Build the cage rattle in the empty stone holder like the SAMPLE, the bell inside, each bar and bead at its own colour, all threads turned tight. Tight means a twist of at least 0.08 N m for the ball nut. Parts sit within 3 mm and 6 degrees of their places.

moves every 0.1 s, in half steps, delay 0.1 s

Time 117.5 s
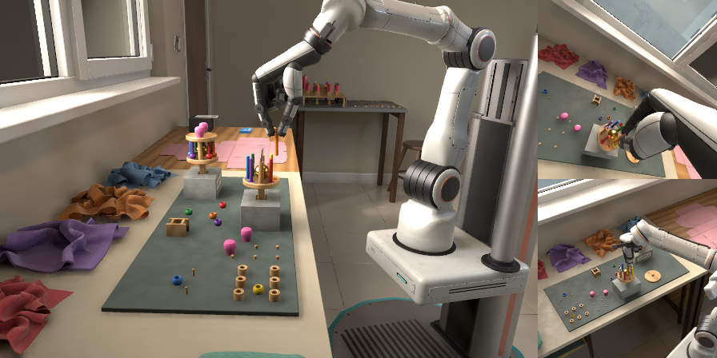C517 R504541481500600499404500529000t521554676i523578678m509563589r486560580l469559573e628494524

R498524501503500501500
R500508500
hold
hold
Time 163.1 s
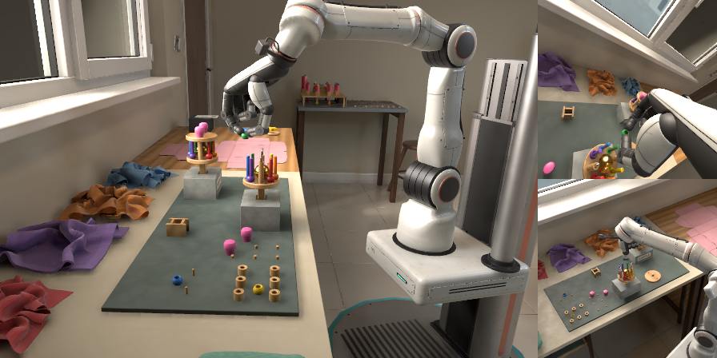C517 R489546489499600501421499562002t524549654i526581657m509563591r486560581l469558574e612493515

R503526501
hold
hold
hold
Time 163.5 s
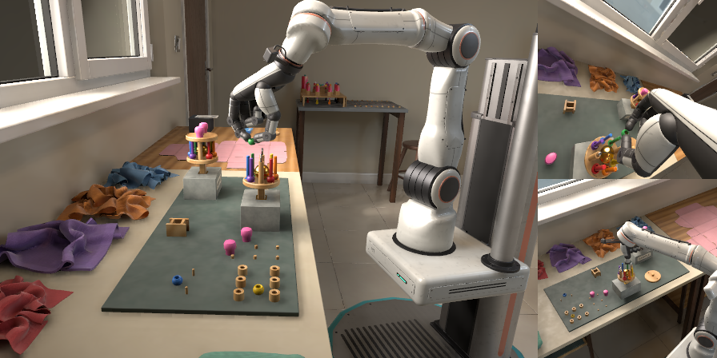C517 R491550489500600501421499561002t524549654i526581657m509563591r486560581l469558574e614493516

R502510503498500504500
R505520504496500508500
R507526503494500509500
R504522502494500506500
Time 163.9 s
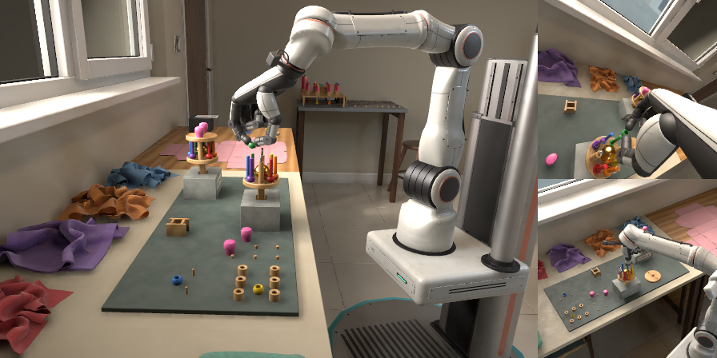C517 R491553489497600499421498561002t524549654i526581657m509563591r486560581l469558574e616493517

R501520502
R501518502
R501518502
R501514502
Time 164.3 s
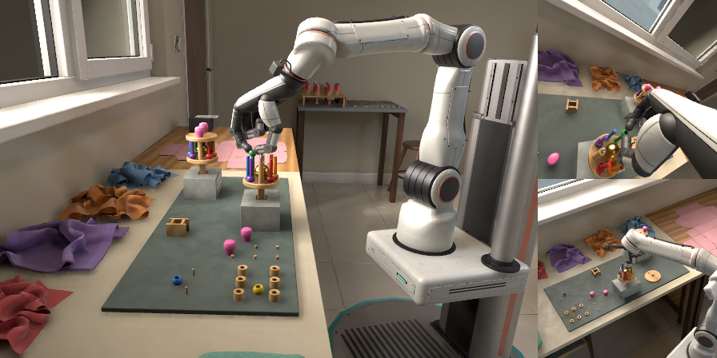C517 R491557489495600497421498561002t524549654i526581657m509563591r486560581l469558574e618493518

R501510502
hold
hold
hold
Rt500502499i500498499
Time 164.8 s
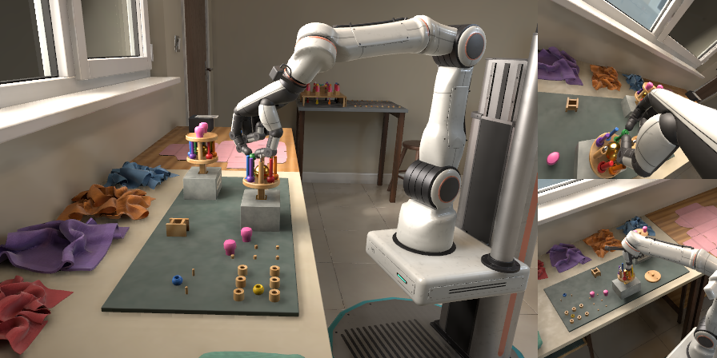C517 R491559489495600497421498561002t524549654i526581657m509563591r486560581l469558574e618493518

Rt501500500i500499500
Rt500499500i500501500
Rt500498500i500502500
Rt500497500i500503500
Rt500496500i499506500m500499505r500498504l501498503
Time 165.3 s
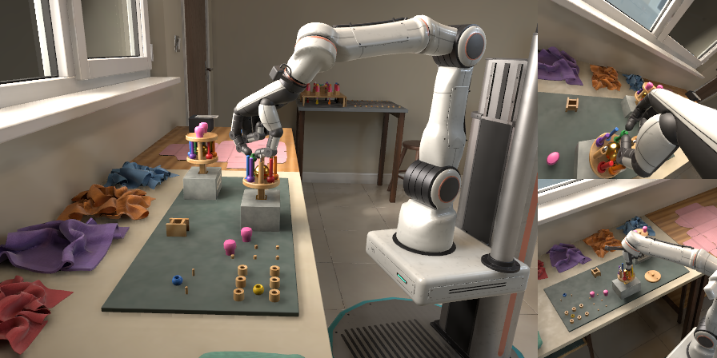C517 R491559489495600497421498561004t524548655i526582657m509563591r486560581l469558574e618493518

Rt500498500m500499508r500497505l500498505
Rm500500509r500496505
Rm500500507r500497505
Rm500499505r500500503l501500502
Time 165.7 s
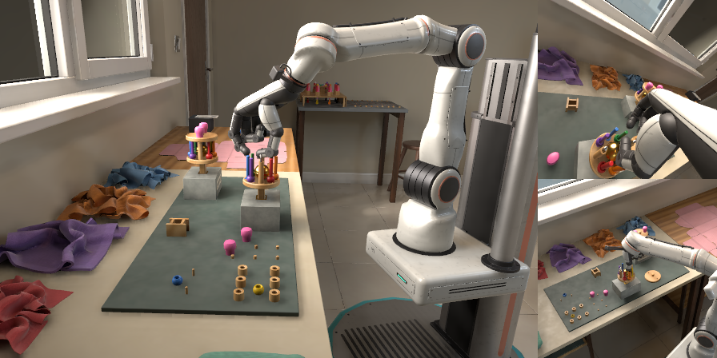C517 R491559489495600497421498561009t524545655i525588657m509562599r486557586l469556578e618493518

Rm499500503r500500503l501500502
Rm499500502r500500503l501500502
Rr500500503l500500502
Rm500500501l500500502
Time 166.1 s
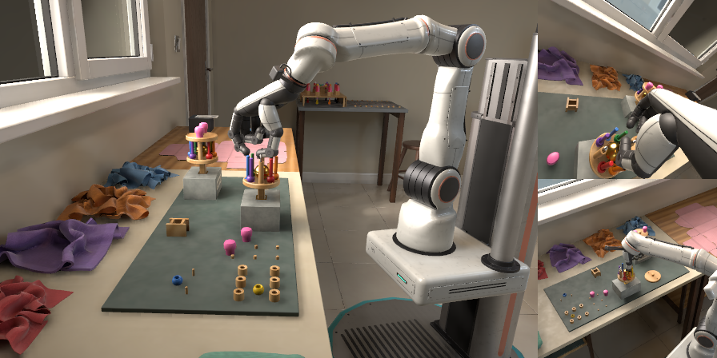C517 R491559489495600497421498561009t524545655i525589657m509562604r486556591l470556581e618493518

Rr500501502l500500502
R500486500l500500502
R500464500l501499502
R502450499501496502500t500497500i500503500
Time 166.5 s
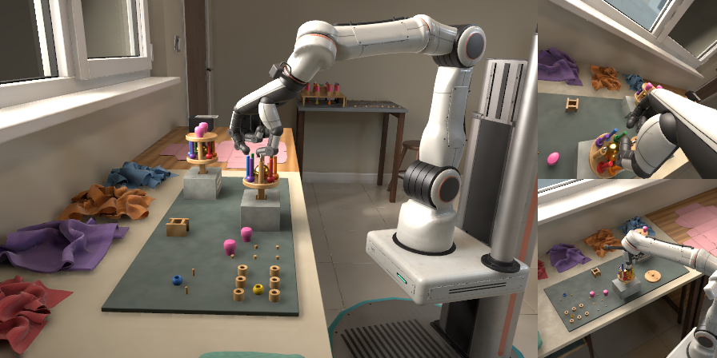C517 R491557489495600497421498561009t524545655i525589657m509561605r486557594l469556584e618493518

R502448496500490500500
R501456483500480500500
R501470466500470500500
R501484451500464500500
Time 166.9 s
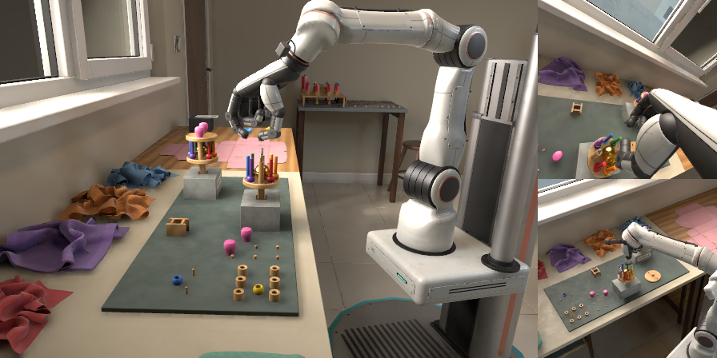C517 R491547486495600497415497552013t524542655i525592657m509562605r486557594l470555585e619493519

R502498446500462500500
R503508443499462498500
R503514443499462498500
R501516444500464500500
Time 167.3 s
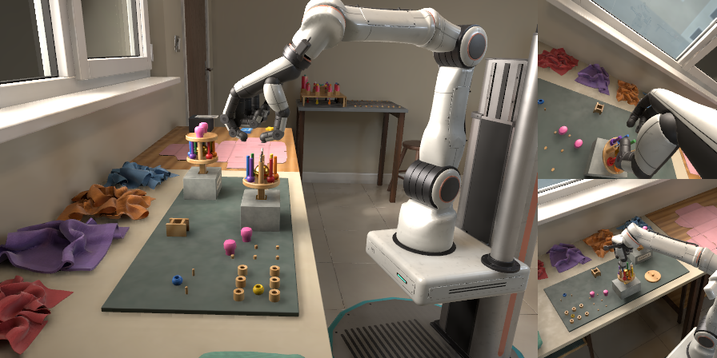C517 R492547474497600497404498527013t524542655i525592657m509562605r486557594l470555585e619493519

R502518446498464501500
R502520446497462499500
R502522446497462499500
R502524446498462501500
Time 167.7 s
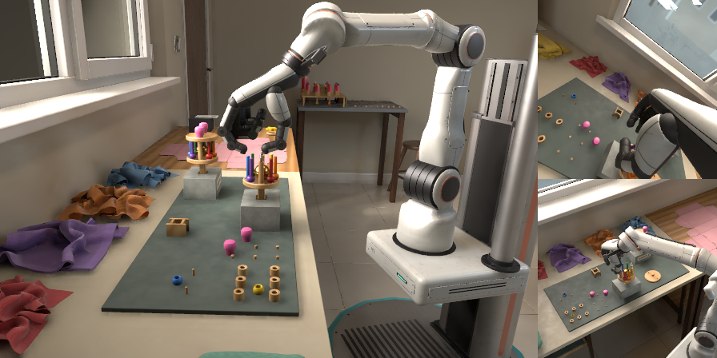C517 R493551462499600497400499499013t524542655i525592657m509562605r486557594l470555585e618493519

R501524447498462501500
R502524448498462501500
R502524448497462499500
R503526447499464498500
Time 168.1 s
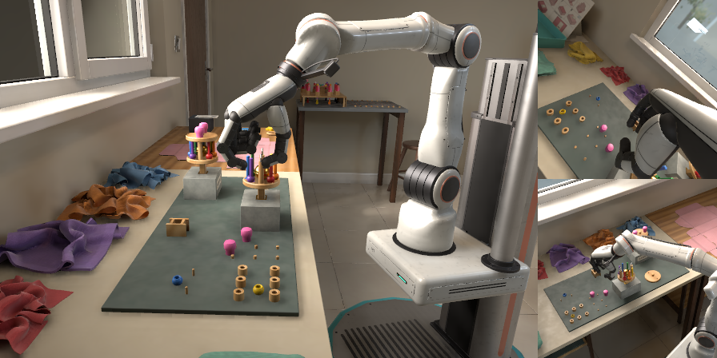C517 R493556450499600498404499471013t524542655i525592657m509562605r486557594l470555585e615493517

R503526447498464501500
R503528447498462501500
R503526450497462499500
R502528448497462499500
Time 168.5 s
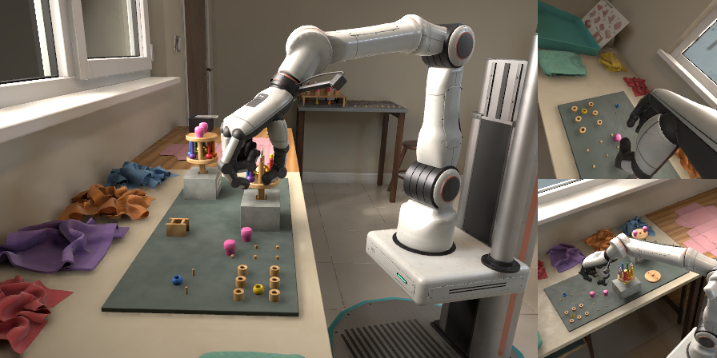C517 R494562439500600499416499445013t524542655i525592657m509562605r486557594l470555585e609493514

R503528450498464501500
R503530450498464501500
R501528451497464499500
R503532450499462498500
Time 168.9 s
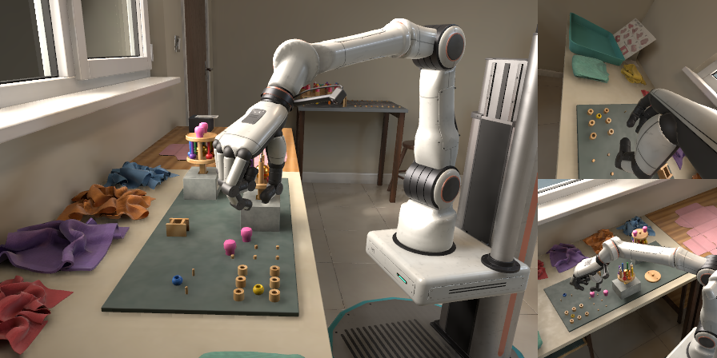C517 R494568428500600500435500424013t524542655i525592657m509562605r486557594l470555585e602494509

R503530450498462501500
R503532450498462501500
R502532453497462499500
R502534453497464499500
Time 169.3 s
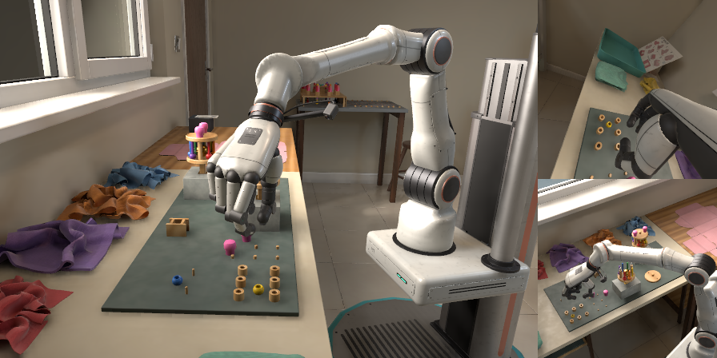C517 R494575416500600501459500409013t524542655i525592657m509562605r486557594l470555585e592496503

R502534453497464499500
R504534456500464500500
R503536462500466500500
R503536472497474499500
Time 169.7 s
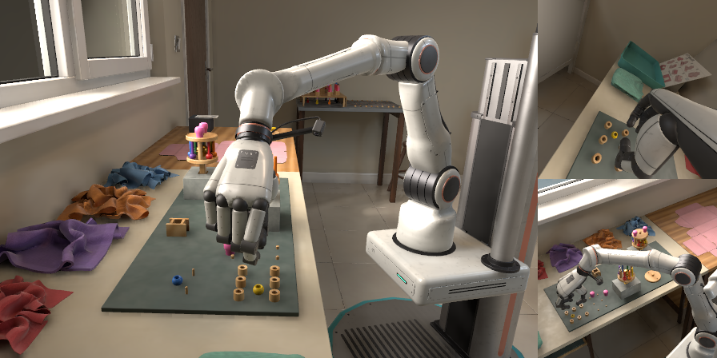C517 R495582406499600501485501401013t524542655i525592657m509562605r486557594l470555585e582500496

R502534489497484499500
R502526499
R501512502
hold
